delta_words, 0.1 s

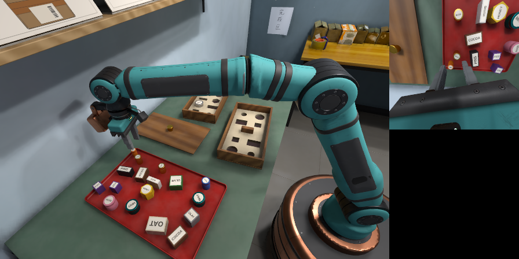R -255 470 486, 0 100 0, -21 0 -98, 38. Base. Camera 584, -5 66 75, 100 7 0

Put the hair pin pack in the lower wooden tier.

R left 33 down 17 near 47 cw 1 B500500500
